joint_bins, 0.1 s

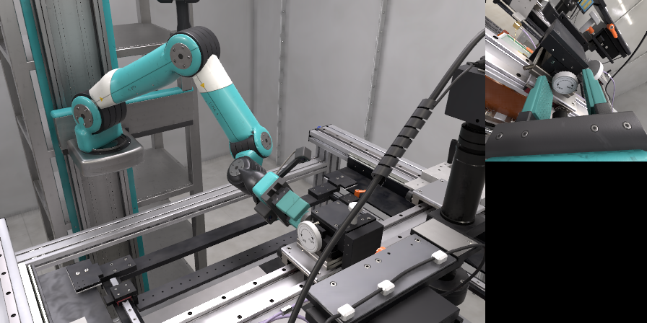R joints -30 53 100 53 -51 169, 846 80 1270, 100 0 0, 0 -56 83, 44. Torso joints 923. Camera 1342 -365 1726, -75 48 -46, 54 84 -1

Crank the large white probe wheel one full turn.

127 126 132 128 128 101 118 128
